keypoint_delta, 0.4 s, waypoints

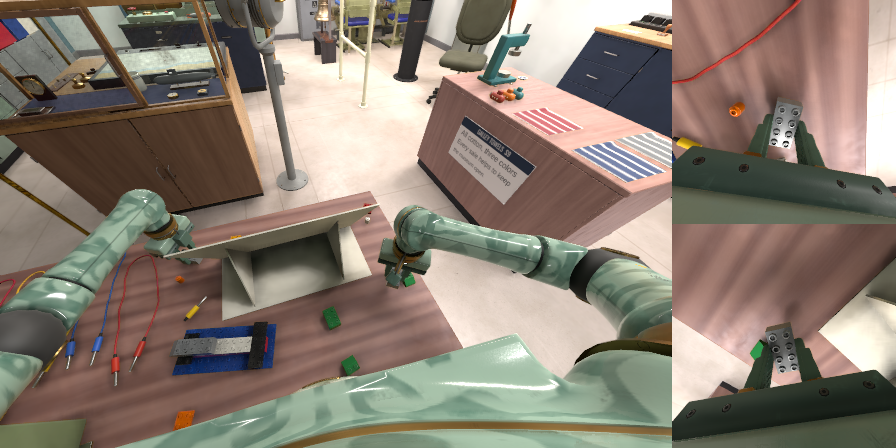R 159 559 266, -1 100 0, -95 -1 31, 30. L -434 579 337, 0 100 -1, 18 1 98, 30. Base. Camera 614, 0 79 62, 100 0 0

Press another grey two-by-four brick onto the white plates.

R500500500472500509528500491 L483471514498501491501501510 B500500500
